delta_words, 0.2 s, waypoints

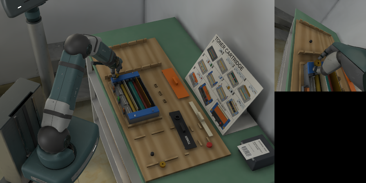R -112 1303 1426, 0 100 0, 33 0 94, 17, tips 15 25 124, 16 68 126, 6 45 69. Base. Camera 1386, 0 71 71, 100 0 0

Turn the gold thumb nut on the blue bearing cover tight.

R right 0 close 2t487502500i512497500m500500499 B500500500
